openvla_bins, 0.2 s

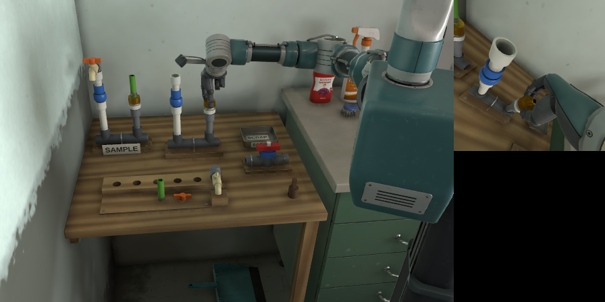R -55 -159 1362, 1 84 54, -18 -53 83, 28, tips 16 23 124, 24 66 125, 6 67 125, -10 43 56, -22 42 51. Base. Camera 793, 3 -84 -54

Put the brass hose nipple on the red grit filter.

128 127 128 126 186 165 34 127 127 128 128 128 128 128 128 128 128 128 128 128 128 128 128 128 128
